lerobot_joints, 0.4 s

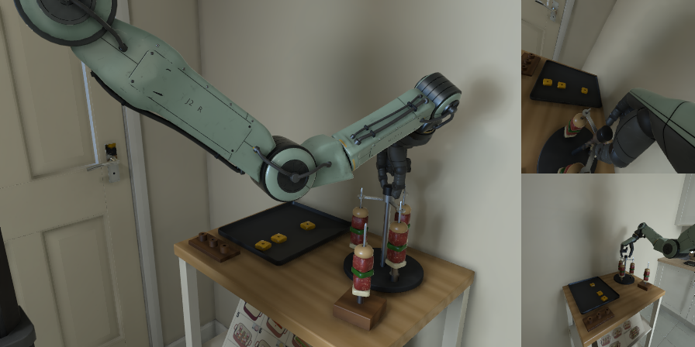R joints 22 43 71 37 -102 -65, 720 -126 230, 1 0 -100, 57 82 0, 25, tips 20 26 148, 20 87 150, 8 53 89, -14 48 80. Torso joints 792. Base. Camera -153 -614 584, 65 69 -32, 73 -69 -1
{"j1.pos": 22.2, "j2.pos": 42.8, "j3.pos": 71.5, "j4.pos": 36.9, "j5.pos": -101.7, "j6.pos": -65.5, "grip.pos": 22, "thumb_x.pos": 19.5, "thumb_y.pos": 25.7, "thumb_z.pos": 148.4, "index_x.pos": 20.0, "index_y.pos": 86.8, "index_z.pos": 149.7, "middle_x.pos": 7.9, "middle_y.pos": 52.5, "middle_z.pos": 89.3, "ring_x.pos": -13.5, "ring_y.pos": 48.4, "ring_z.pos": 79.7, "t1.pos": 791.5, "forward.pos": 0.0, "left.pos": 0.0, "turn_left.pos": 0.0}

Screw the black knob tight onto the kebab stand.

{"j1.pos": 21.9, "j2.pos": 49.0, "j3.pos": 59.2, "j4.pos": 38.9, "j5.pos": -106.5, "j6.pos": -81.3, "grip.pos": 21, "thumb_x.pos": 19.5, "thumb_y.pos": 26.2, "thumb_z.pos": 148.2, "index_x.pos": 19.9, "index_y.pos": 86.9, "index_z.pos": 149.7, "middle_x.pos": 7.9, "middle_y.pos": 52.4, "middle_z.pos": 89.3, "ring_x.pos": -13.5, "ring_y.pos": 47.7, "ring_z.pos": 79.8, "t1.pos": 791.5, "forward.pos": 0.0, "left.pos": 0.0, "turn_left.pos": 0.0}
